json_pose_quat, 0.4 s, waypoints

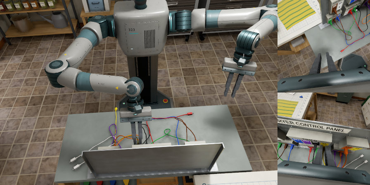R 727 -54 172, 55 0 -83, 0 -100 0, 11. L 524 390 228, 29 -11 -95, -34 -94 0, 22. Base. Camera 1130 -24 1002, -64 -1 -77, 4 100 -5
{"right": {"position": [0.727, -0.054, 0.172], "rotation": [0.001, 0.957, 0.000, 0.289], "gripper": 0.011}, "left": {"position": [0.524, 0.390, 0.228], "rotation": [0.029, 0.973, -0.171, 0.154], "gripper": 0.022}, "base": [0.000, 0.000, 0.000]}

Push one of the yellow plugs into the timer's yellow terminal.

{"right": {"position": [0.724, -0.054, 0.171], "rotation": [0.000, 0.954, -0.001, 0.300], "gripper": 0.000}, "left": {"position": [0.528, 0.390, 0.225], "rotation": [0.029, 0.973, -0.172, 0.153]}, "base": [0.001, 0.000, 0.001]}
